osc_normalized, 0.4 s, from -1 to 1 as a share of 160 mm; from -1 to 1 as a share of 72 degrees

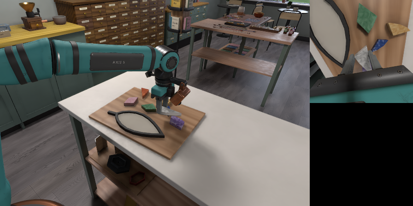R 718 -202 935, 0 1 -100, 99 15 0, 41. Camera 168 -626 1427, 63 54 -56, 66 -75 2

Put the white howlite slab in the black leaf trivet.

[-0.499, 0.085, -0.042, -0.003, -0.004, -0.022, 0.36]
